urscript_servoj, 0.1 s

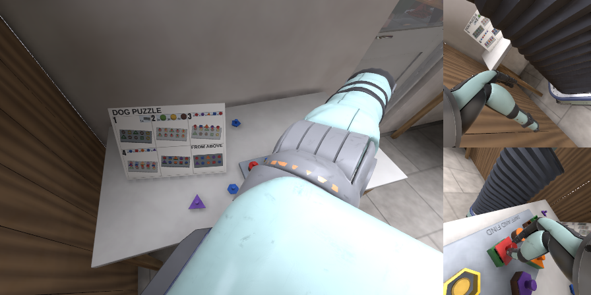R joints -15 87 -89 54 -2 88 -28, -70 -623 843, 0 0 -100, 38 92 0, 5, tips 13 27 104, 13 51 105, 5 38 53. L joints -56 59 -10 121 92 -26 -67, 66 329 815, 0 0 -100, -62 79 0, 81, tips 13 10 103, 18 -89 104, 3 -90 105. Torso joints 352. Base. Head -55 52. Camera 47 -63 1475, 33 -50 -80, -82 -57 2
servoj([-0.2632, 1.5164, -1.5551, 0.9348, -0.0338, 1.5349, -0.4880]) # right
rq_move(241) # right
set_thumb([0.013, 0.027, 0.104]) # right
set_index([0.013, 0.051, 0.105]) # right
set_middle([0.005, 0.038, 0.053]) # right
servoj([-0.9745, 1.0320, -0.1691, 2.1127, 1.6088, -0.4622, -1.1750]) # left
rq_move(0) # left
set_thumb([0.013, 0.010, 0.103]) # left
set_index([0.018, -0.089, 0.104]) # left
set_middle([0.003, -0.090, 0.105]) # left
set_torso([0.352])
set_base([0.000, 0.000, 0.0000])
set_head([-0.9584, 0.9085])

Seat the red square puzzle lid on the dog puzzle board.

servoj([-0.2551, 1.4944, -1.5551, 0.9073, -0.0481, 1.5382, -0.4884]) # right
rq_move(255) # right
set_thumb([0.014, 0.041, 0.100]) # right
set_index([0.015, 0.038, 0.100]) # right
set_base([0.000, 0.000, 0.0001])
